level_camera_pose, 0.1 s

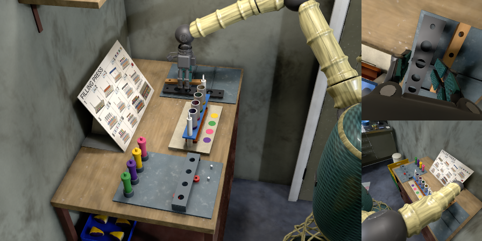R -16 1070 1491, -3 99 -11, 19 11 97, 59. Camera 1140, -2 66 75, 100 3 0
R496767623497599489519511597059

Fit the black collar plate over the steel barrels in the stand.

R504767621499600496519504598059
